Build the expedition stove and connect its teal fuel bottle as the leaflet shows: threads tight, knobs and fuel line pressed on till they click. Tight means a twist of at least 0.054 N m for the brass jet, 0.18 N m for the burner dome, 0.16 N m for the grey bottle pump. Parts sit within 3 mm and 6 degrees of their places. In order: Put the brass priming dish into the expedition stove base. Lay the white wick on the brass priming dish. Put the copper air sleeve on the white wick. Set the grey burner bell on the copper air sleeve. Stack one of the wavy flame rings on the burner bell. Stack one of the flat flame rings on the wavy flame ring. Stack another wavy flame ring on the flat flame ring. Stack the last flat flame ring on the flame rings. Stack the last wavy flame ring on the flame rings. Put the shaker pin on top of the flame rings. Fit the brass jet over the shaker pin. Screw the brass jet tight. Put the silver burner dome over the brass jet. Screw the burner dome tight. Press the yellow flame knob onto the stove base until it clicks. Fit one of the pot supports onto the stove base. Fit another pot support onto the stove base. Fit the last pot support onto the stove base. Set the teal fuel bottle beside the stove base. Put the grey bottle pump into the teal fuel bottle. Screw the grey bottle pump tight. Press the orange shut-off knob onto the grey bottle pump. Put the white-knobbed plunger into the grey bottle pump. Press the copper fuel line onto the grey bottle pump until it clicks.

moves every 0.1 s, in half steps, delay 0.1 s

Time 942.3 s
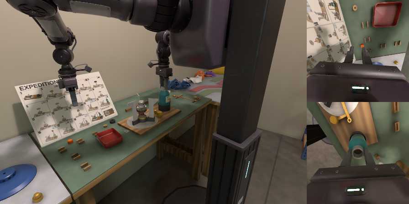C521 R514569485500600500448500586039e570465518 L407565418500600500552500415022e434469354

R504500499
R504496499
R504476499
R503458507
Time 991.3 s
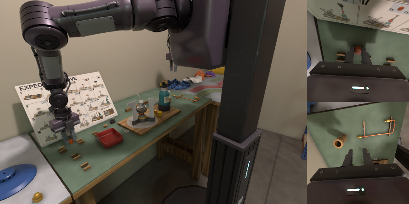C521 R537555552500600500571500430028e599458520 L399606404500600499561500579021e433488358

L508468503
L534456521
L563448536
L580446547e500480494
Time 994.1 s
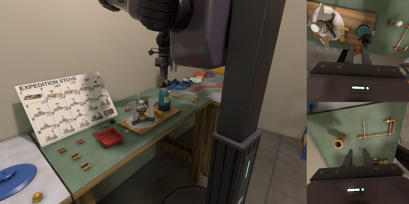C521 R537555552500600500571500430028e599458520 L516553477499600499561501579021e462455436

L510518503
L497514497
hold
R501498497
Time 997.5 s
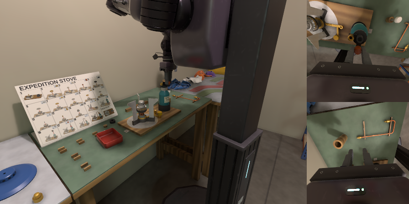C521 R537555552500600500571500430028e599458520 L520560479500600500561500579021e466459440

hold
hold
hold
hold
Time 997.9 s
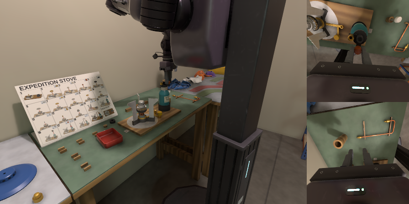C521 R537555552500600500571500430028e599458520 L520559479500600500561500579021e466458440

hold
hold
hold
L501500497
L499502498500500500512
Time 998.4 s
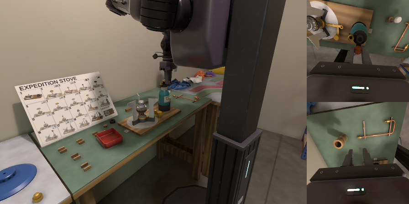C521 R537555552500600500571500430028e599458520 L520559479500600499561500579021e466458440

L499502498
hold
hold
R499500492500498500500 L500494496
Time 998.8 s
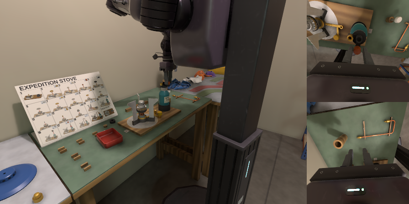C521 R537555552500600500571500430028e599458520 L520560479500600499561501579033e466459440

R492512473500486500500 L500476496
R483526455500472500509 L493458492
R479534446500464500500e488522507 L464460473502492499500
R479536444500464500500e486528508 L433472453502482499500
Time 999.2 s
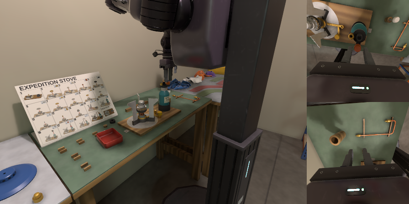C521 R535558547500600500579500438028e599459520 L520555479500600499561501579033e465456438

R479538444500464500500 L419482443500478500500
R477540445500464500500 L413490441498478501500e437490430
R479546446500464500500 L415494440500478500500e441492424
R482548447501464502500 L418494441500478500500
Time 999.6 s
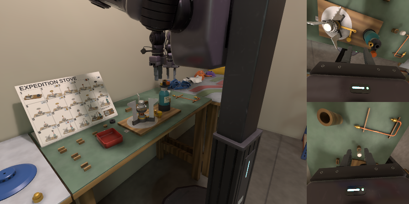C521 R530567535500600500593499463037e595463522 L503550468500600500548500587033e450453424

R482548447501464502500 L416498442498478501500
R484546453500468500500 L416502442498478501500
R489536472500482500500 L416506442500478500500
R496526489 L416510442500478500500e469512407
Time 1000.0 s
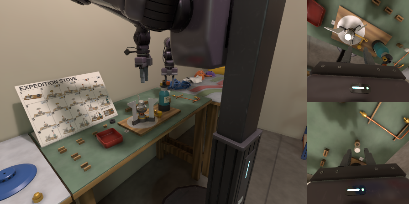C521 R526578524500600500599500489037e588468522 L484550455500600500533500595033e438454404

R501514497 L418514441501478502500e478514408
L421514444501480502500e483522410
L435512452498482501500e490520429
L450510465498486501500e497512452
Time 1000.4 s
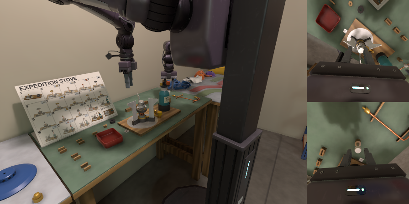C521 R526582523500600500600500491037e587470522 L465553443500600501517499599033e432458382

L474506482
L493500494501498502500
L502498499
hold
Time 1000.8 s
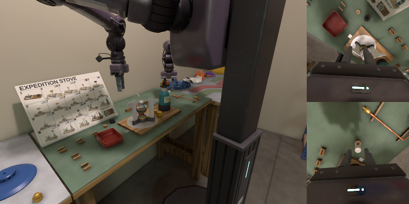C521 R526582523500600500600500491037e587470522 L458555438500600500510500599033e432460374

hold
hold
L502500499
R501498497 L503500501
L503498501
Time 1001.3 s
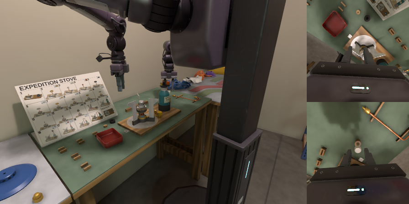C521 R526582523500600500600500491037e587470522 L458555438500600500510500600033e432460374

hold
hold
hold
R501508497
R501518497
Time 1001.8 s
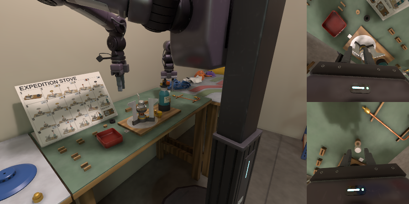C521 R526582523500600500600500491037e587470522 L458555438500600500510500600033e432460375

R502522499e492524501
R502520499e496528501
R502512499
hold
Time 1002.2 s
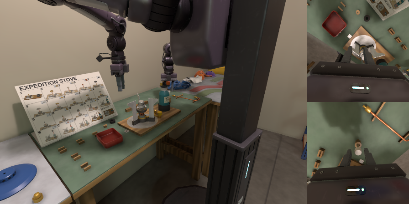C521 R525586523500600500600500491037e586474523 L458555438500600500510500600033e432459375

hold
R501498497500500500463
hold
R502498499
hold
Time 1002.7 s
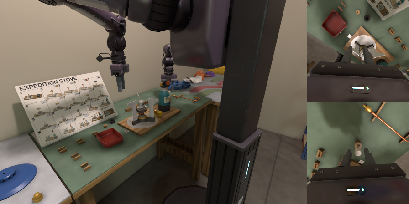C521 R525587523500600500600500491037e586474523 L458555438500600500510500600033e432459375

hold
hold
hold
hold
R502478499
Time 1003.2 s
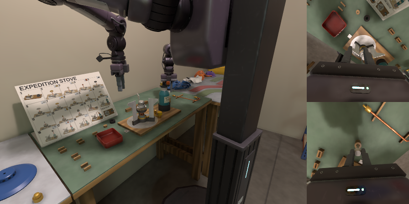C521 R526587523500600500600500491020e586474523 L458555438500600500510500600033e432459375

R502458499
R503446497
R502442493500498500500
R495434474500486500500
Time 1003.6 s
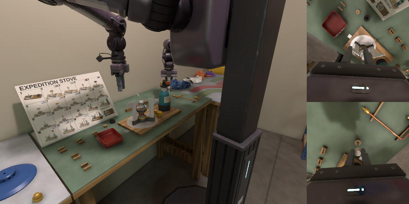C521 R526578523500600500600500491020e589471523 L458555438500600500510500600033e432459375

R489430453500476500500
R484426442502472499500
R484424440502470499500e481458490
R486426439499470498500e481454488
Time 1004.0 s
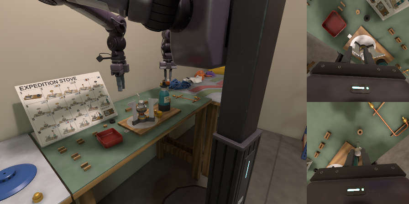C521 R522562513499600501600500510020e590463522 L458555438500600500510500600033e432459375

R486426439497470499500
R484426442498468501500
R484426442500468500500e476440475
R486426441500470500500e473436469
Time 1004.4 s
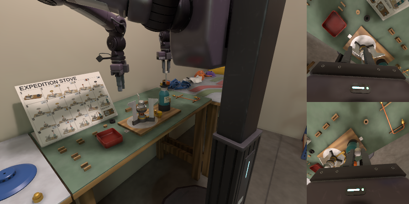C521 R519545500500600500594500533020e587453519 L458555438500600500510500600033e432459375

R486432441500472500500e477452474
R486458441499472498500
R486484447499472498500
R492506469498484501500
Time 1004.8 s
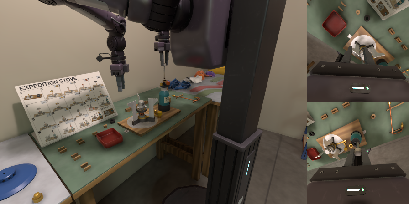C521 R515534487501600501584499554020e582442513 L458555438500600500510500600033e432459375

R498520490
R504516500
hold
R504498499
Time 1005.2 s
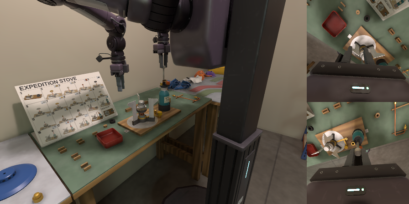C521 R514536485500600500582500557020e578443513 L458555439500600500510500600033e432459375

hold
hold
R502502499
R502510499
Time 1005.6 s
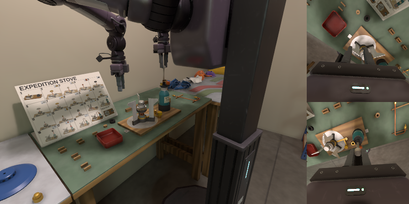C521 R514536484500600500582500557020e579443513 L458555438500600500510500600033e432459375

R504528499
R504544499
R502556499
R502562499
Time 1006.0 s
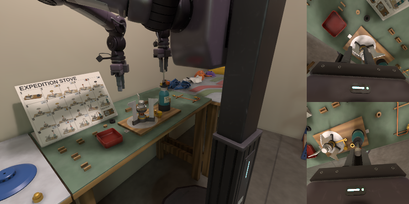C521 R514544484501600500582500557020e577446514 L458555438500600500510500600033e432459375

R502560499e481528505
R504550499
R504528499 L504498499
hold
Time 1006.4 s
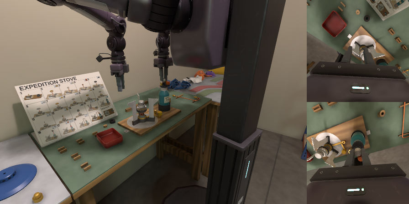C521 R514556484501600500582500557020e572452515 L458555438500600500510500600033e432460375

hold
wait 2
R502498499500498500513
hold
hold
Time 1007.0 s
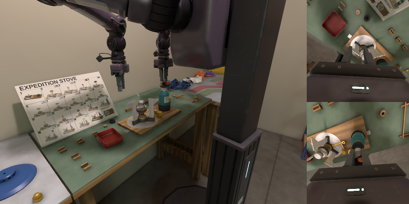C521 R514557484500600500582500557020e572453516 L458555438500600500510500600033e432460375

hold
hold
hold
R504496499
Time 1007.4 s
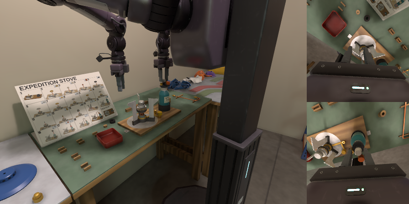C521 R514556484500600500582500558033e572453516 L458555438500600500510500600033e432460375

R504478499
R503460503503500501500
R504464522509494507500
R506478538516488513493
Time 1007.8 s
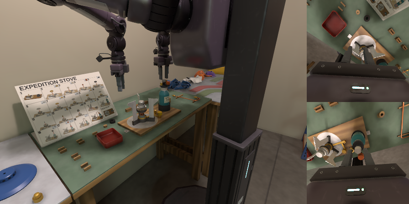C521 R514552485500600501582500558033e574450515 L458555438500600500510500600033e432460375

R507492547519484516500
R506504549522484517500
R506524549522484517500
R505540547520484518500e528520513
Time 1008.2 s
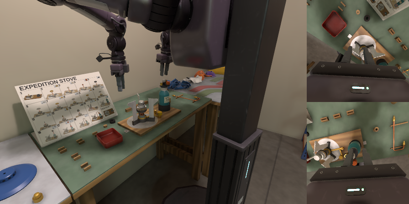C521 R515550495488598514575500566026e581448516 L458555438500600500510500600033e432460375

R502550546518484519500
R502550544516484520500e542550520
R504544539515486518500e555562522
R506536532513490517500e551560515
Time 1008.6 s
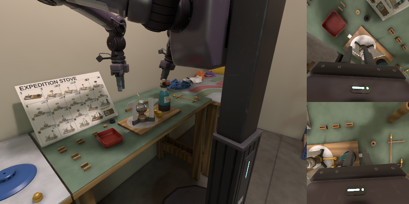C521 R515560505472593525566500575026e589456520 L458555438500600500510500600033e432459375

R505520518508494510500e531538508
hold
hold
hold
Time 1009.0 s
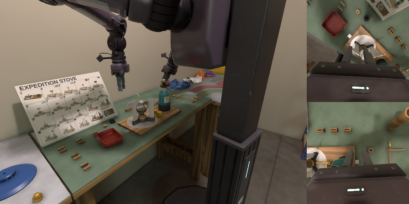C521 R516565510464589529562500579026e596464522 L459555439500600500510500600033e432459375

B500500499
B498501491
B494504475
B489506459
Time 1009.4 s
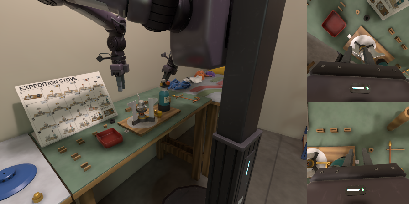C521 R516565510464589529563500578026e598464521 L459555439500600500511500599033e432459376

L505496496500500500500 B486508446
B484509438
B483510435
B484510439
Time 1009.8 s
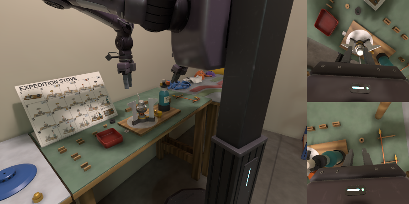C521 R535565508469589534574500567026e617464507 L467554448500600500526500596033e430459389

B486508446
B490506458
R500500500 B494504474
B498502490
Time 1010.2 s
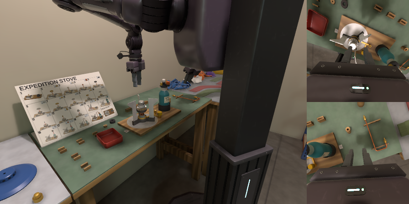C521 R555565504475589539584500554026e635464489 L477554455500600500542500591033e431459404

hold
hold
hold
hold
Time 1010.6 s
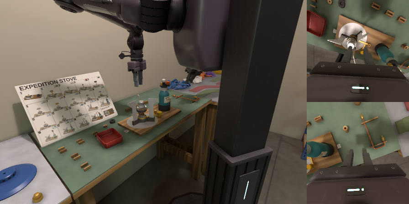C521 R556565504476589539585500552026e637464487 L478555457500600500544500590033e431459406

R504500499503498501500
R507516512508494505500e531538492
R511536528515488511500e565566475
R519546538519486516500e580574463
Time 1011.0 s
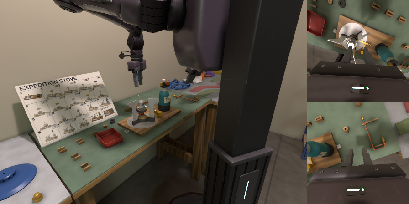C521 R556567504474587541584500554026e640467486 L478555456500600500544500590033e431459406

R522548541521486516500e569570457
R522552541522484517500e558566456
R520552542522484519500e540558464
R520556542522484519500e522558473
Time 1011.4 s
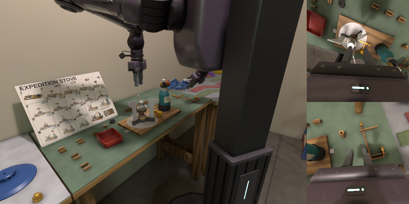C521 R560578513459577549577501564026e655482477 L479554456500600500544500590033e431459406

R517556540522484519500e509560479
R517554534520484518500
R515546529516486515500
R508534516511492511500e487536499
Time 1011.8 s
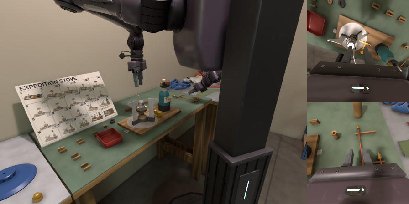C521 R564591522443562554569500572026e657494473 L478555456500600500544500590033e431460406

R503528501e493530494
R499514496
R499502498
hold
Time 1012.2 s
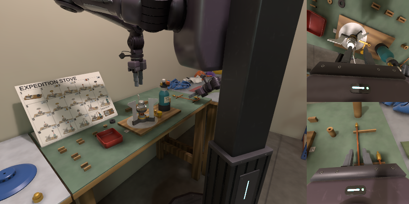C521 R565597524439557555566500575026e655500472 L478555456500600500544500590033e431459406

hold
R499514498
R499528498
R499532498
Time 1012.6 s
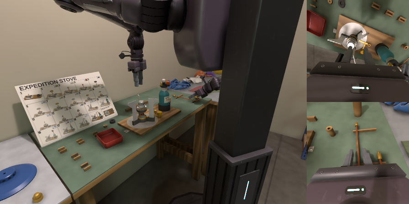C521 R565600524439557555567500575026e655501472 L478555456500600500544500590033e431459406

R500528500
R499516498
hold
hold
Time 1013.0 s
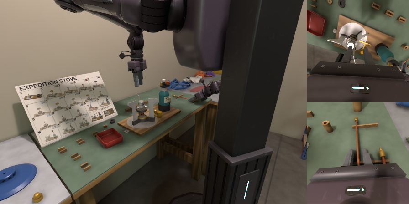C521 R565605525439557555566500575026e652505473 L478555456500600500544500590033e431459406

R501498497500500500474
hold
hold
hold
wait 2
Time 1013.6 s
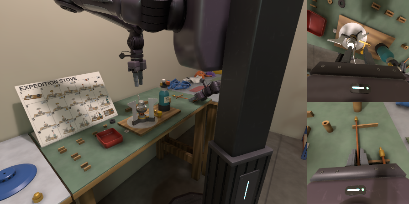C521 R565605525439557554566500575005e652505473 L478555456500600500544500590033e431459406

hold
hold
R501466497
R501432497
R500426500
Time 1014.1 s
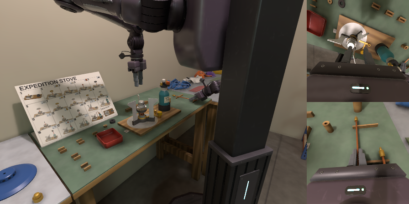C521 R565602524439557554567500575005e653503473 L478555456500600500544500590033e431459406

R499440498500500500500
R499464498
hold
hold
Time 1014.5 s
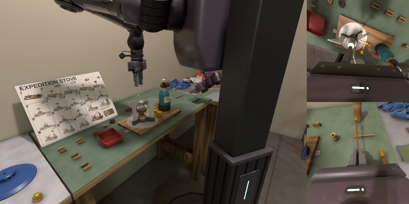C521 R565589524439558555567500574005e659496470 L478554456500600500544500590033e431459406

hold
B500500501
B500500509
B500500525
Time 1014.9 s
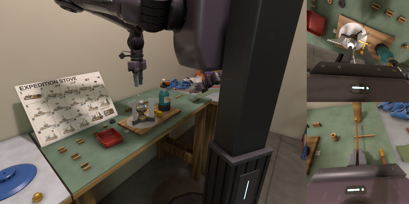C521 R565590525439557554567500575005e659496470 L478555456500600500544500590033e431459406

B500500542
B500500554
B500500561
B500501564
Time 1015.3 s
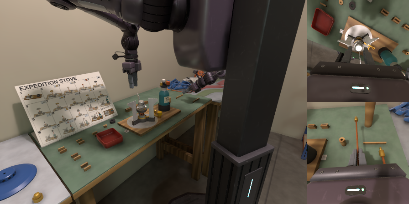C521 R549590524433557547557500582005e649496481 L471554446500600500533500594033e430459391

B500501561
B500500553
B500500541
B500500525
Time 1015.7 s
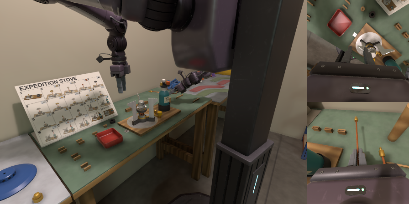C521 R522589519425558534541500591005e629496496 L460555428500600500515500599033e431459366

hold
hold
hold
hold
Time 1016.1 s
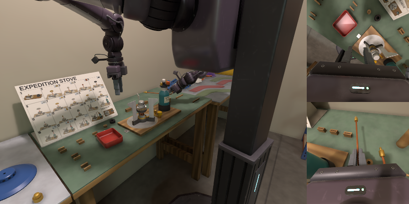C521 R517589518424557530537500593005e624496499 L458555424500600500510500599033e432459360

hold
R488472490496502489500
R476444481490506478500
R469424475488506473500
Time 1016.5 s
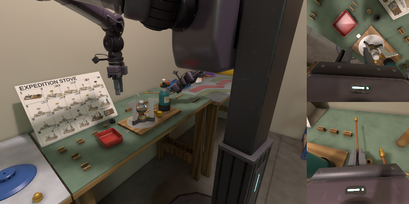C521 R516588517426560530538501593005e624494499 L459555424500600500510500599033e432459361

R470420471487506471500
R470426473489506470500
R473438474489506470500
R475456473487508471500
